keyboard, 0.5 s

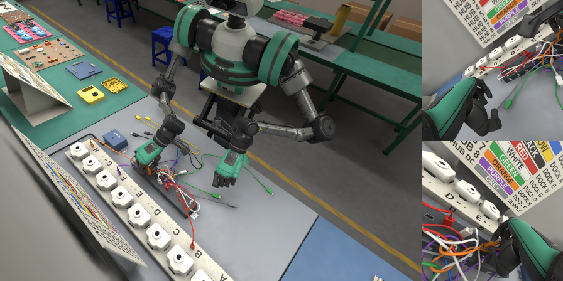R -205 745 499, -20 98 0, -74 -15 -66, 0, tips 17 34 107, 19 53 110, 6 45 62, -10 42 56, -22 42 51. L 79 698 437, 0 100 -1, 51 1 86, 14, tips 17 -26 107, 17 -67 108, 6 -43 75, -10 -40 67, -21 -39 59. Base. Camera 796, 4 74 67, 100 -6 0

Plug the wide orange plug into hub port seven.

R> f14 k1 l2
